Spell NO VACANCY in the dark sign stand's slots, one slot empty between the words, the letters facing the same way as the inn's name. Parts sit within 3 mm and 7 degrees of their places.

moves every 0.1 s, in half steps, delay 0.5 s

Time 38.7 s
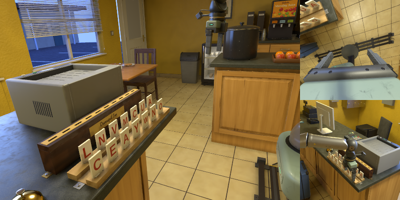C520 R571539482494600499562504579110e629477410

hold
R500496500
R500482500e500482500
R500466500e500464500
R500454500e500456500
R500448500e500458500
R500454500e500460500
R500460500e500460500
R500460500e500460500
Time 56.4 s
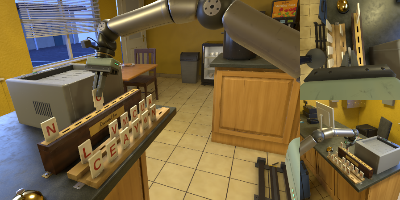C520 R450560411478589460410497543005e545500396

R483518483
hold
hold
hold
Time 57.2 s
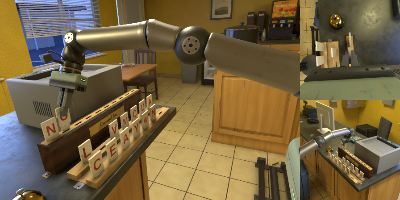C520 R430566390476589460410495543005e530520386

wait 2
R500502500
R500506500
R500510500
R500512500
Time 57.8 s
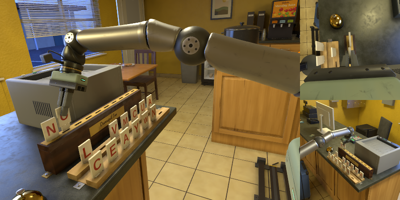C520 R430566390476589460410495543005e530520386

R500512500500502500500
R500510502
R500510502
R500512500
R500512500
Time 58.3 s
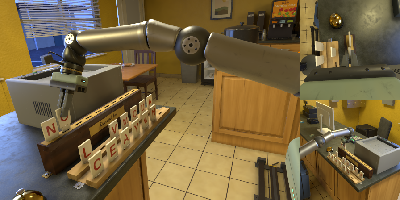C520 R430567390476589460410495543005e530520386

R500510500502500500519
hold
hold
hold
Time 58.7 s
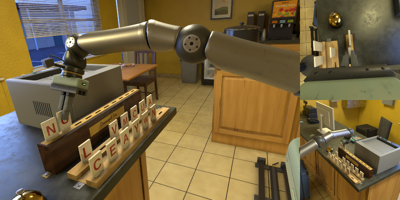C520 R430570391475589460410495544005e530519386

hold
hold
R500484500500500502500
R502468502
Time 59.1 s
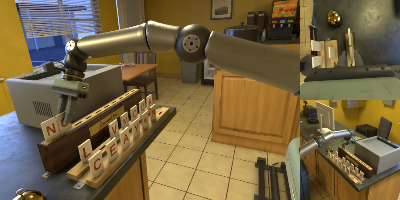C520 R430572391476589461410495544024e530519386

R507456513502500504500
R512454527
R531462534500500500500
R547476534500500496500
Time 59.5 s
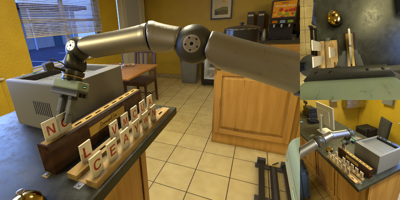C520 R430572391476589461410495544024e530519386

R565498533500500496500
R575520532498500496500
R583542529498500494500
R580560528500498494500
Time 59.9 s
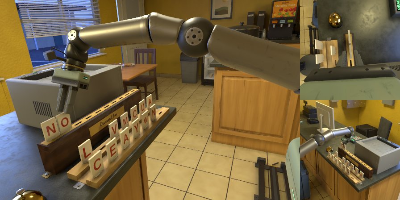C520 R431563394474589462411492544024e532514387

R570578526500498494500
R558584527500500494500
R540582525e506514530
R522572522500500496500
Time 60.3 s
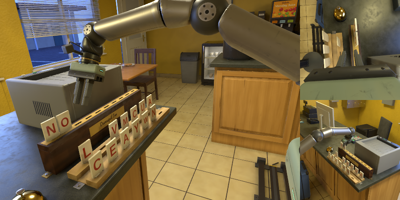C520 R444562401476589461410495544024e543500391

R509554513
R502536506
R500516500
hold
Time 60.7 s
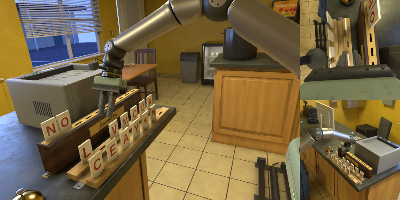C520 R460578407479590461410499544024e550494396

R500500500
hold
R500500500500500500476
hold
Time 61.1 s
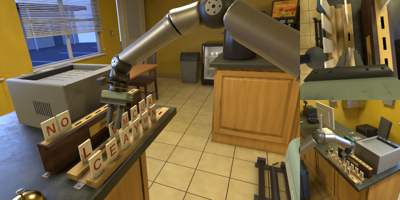C520 R463590410481590460410500544024e549499400

hold
hold
R500498500
R500490500
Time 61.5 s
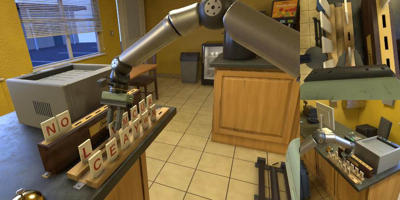C520 R463591410481590461410500544024e548499400

R500480500
R500460500
R498440500
R486418501500500502500
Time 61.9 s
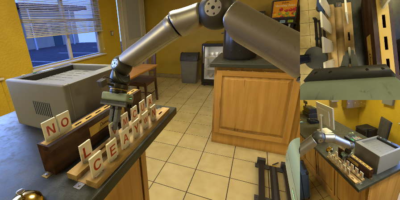C520 R463591410481590461410500544005e548499400

R472406502
R456412506502500502500
R443426509502500504500
R437456511
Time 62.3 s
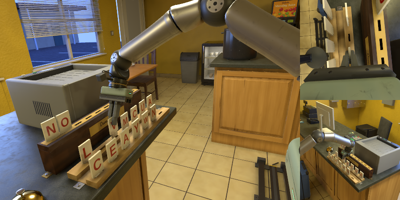C520 R463584410481590461410500544005e550497399

R437484511500500504500
R447516512
R459532511
R475526508
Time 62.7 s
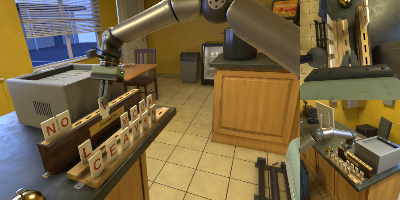C520 R456565411480590462410498544005e549495396

hold
hold
hold
R500502500
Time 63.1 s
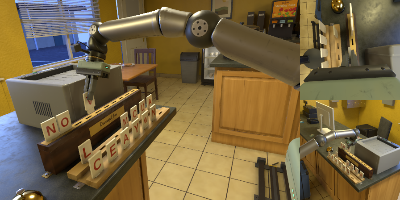C520 R443563413478590462410496544005e539510397

hold
R500502500
R500506500
R500510500
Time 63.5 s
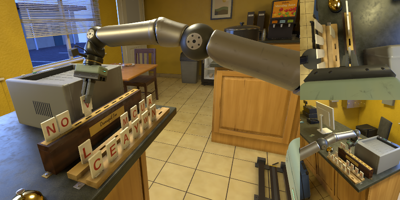C520 R441566414478590462410496544005e536519397

R500510500
R500512500
R500512500
R500512500
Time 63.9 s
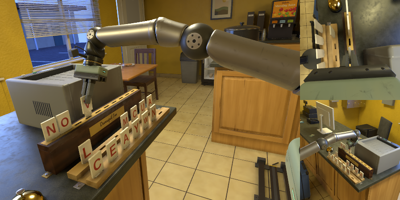C520 R441566414478590462410496544005e536518397

R500510500
R500512500
R500510500502500500519
R500506500
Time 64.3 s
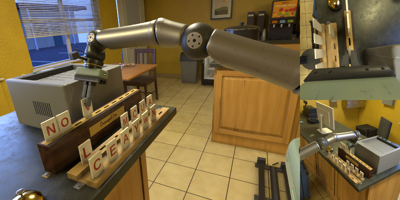C520 R441569414478590462410496544005e536518397

hold
hold
hold
hold
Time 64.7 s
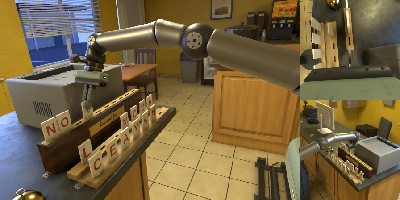C520 R441571414478590462410496544005e536518397

R500484500500500502500
R500468500500500504500
R500458498
R500458496502500500500
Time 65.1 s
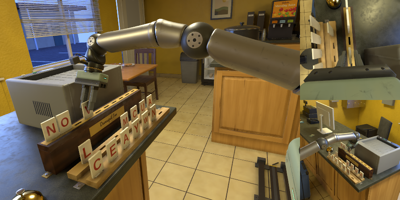C520 R441572414478590463410496544024e536518397

R509464489
R529476482
R548490472500500498500
R563502463502500496500
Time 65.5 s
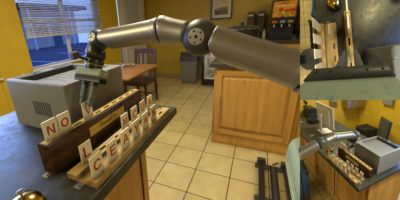C520 R441567414476590463410494544024e537516397

R577518458502500494500
R589534455
R587550455500500494500
R581560455
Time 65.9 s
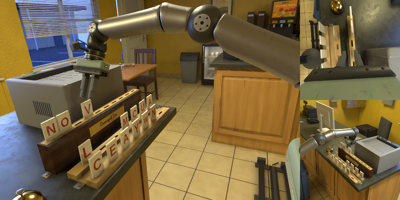C520 R445560411476590464410494544024e540507395

R563570465500500494500
R548572474e508494505
R525572486500500496500e493510513
R509568493e481522514
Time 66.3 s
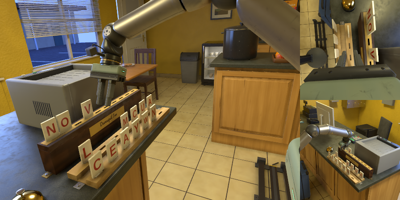C520 R462566402479591465410496544024e553487391

R502554498502500498500e483522511
R500536500e489516507
R500516500500500500500
hold
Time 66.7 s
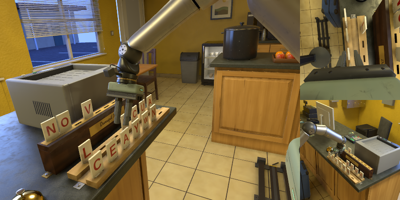C520 R475581395482592465410499544024e559481389

R500500500
hold
hold
hold
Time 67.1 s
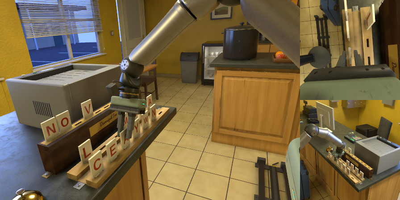C520 R475591394483592465410500544024e556485391

R500500500500500500476
hold
hold
hold
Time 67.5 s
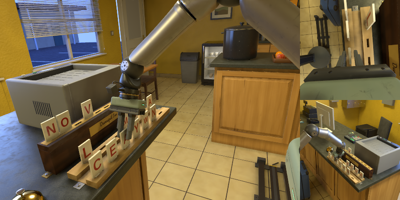C520 R475591394483592465410500544024e556485391

R500498500
R500490500
R500478500
R500458500
R496438504
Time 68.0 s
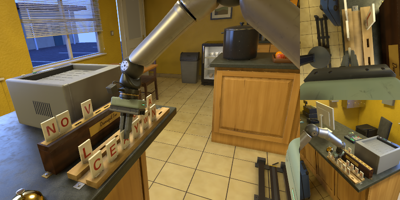C520 R475591394483592465410500544005e556485391

R484424523
R469418543500500502500
R459426560
R449436568502500502500
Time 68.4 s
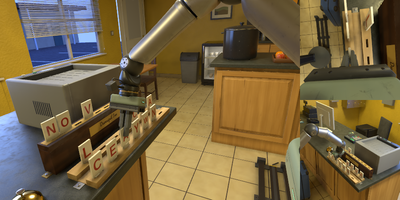C520 R475588394483592465410500544005e556484391

R442452575502500504500
R436466577
R434486576500500504500
R435506563502500504500
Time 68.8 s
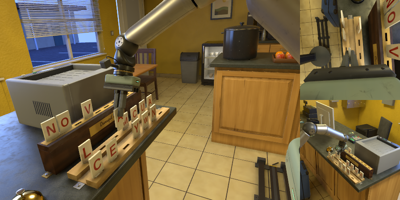C520 R471571401482592465410499544005e559481389

R447524542
R460532525
R477520512500500502500
hold
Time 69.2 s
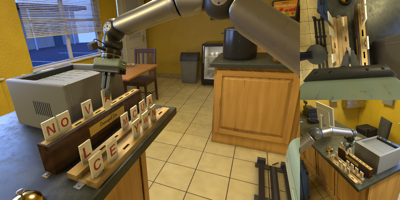C520 R458561417481592466410497544005e551493395

R500498500
hold
hold
hold
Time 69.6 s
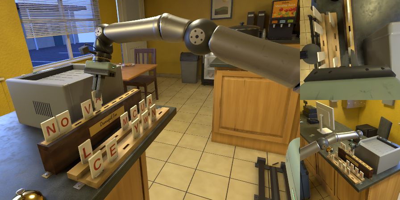C520 R447566426479592467410496544005e539516401

R500502500
R500508500
R500510500
R500510500
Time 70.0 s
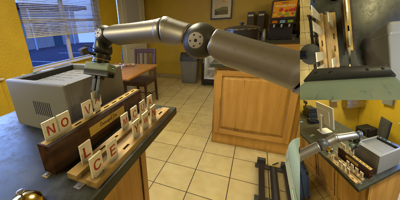C520 R447566426479592467410495544005e538518401

R500512500
R500512500
R500510500
R500510500
R500512500
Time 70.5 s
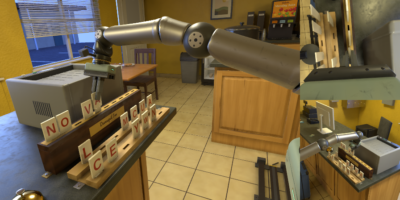C520 R447567426479592467410495544005e538518401

R500510500500500500519
R500506500
hold
hold
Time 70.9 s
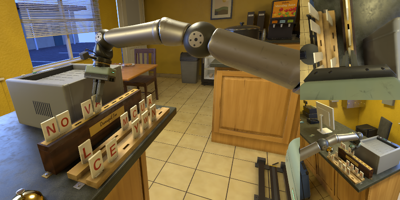C520 R447570426479592467410495544005e538518401

hold
hold
R500484500500500502500
R500468500502500504500
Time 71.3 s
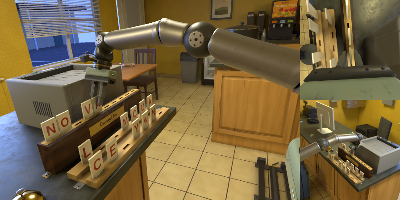C520 R447572426479592467410495544024e538518401

R500458500506500502500
R500458498510500497500
R503462486515500493500
R510468469519502490500
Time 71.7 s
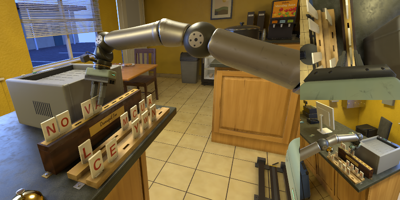C520 R447572426479592467410495544024e538518401

R516480449521502488500
R521490434521502486500
R525500418523502484500
R529510407525500484500
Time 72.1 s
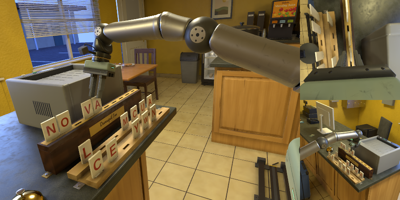C520 R447564426478593471410492543024e539514400

R533520405527500484500
R533528407527502484500
R529538409525502484500
R527544412525502484500
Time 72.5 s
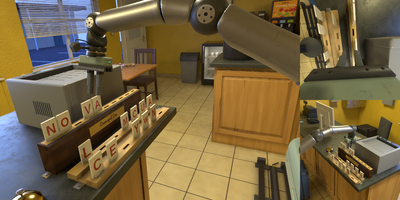C520 R450559416486598486410494543024e541500388

R523552414523500484500
R517556416523500484500e481518439
R510560425521502486500
R503562436519502488500
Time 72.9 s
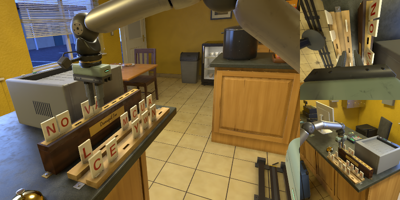C520 R457563395498600505410496543024e544488369

R494558452515500491500
R489552469511500493500
R493542485506500496500
R496532494
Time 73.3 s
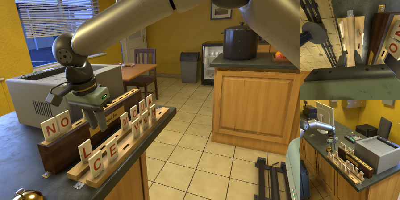C520 R462574376509597523410498543024e542488354

R498516500
hold
hold
R502500500500500500476
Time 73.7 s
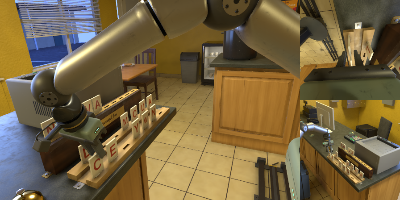C520 R461587365517592535410500544024e535498344

hold
R500500500
hold
R500498500
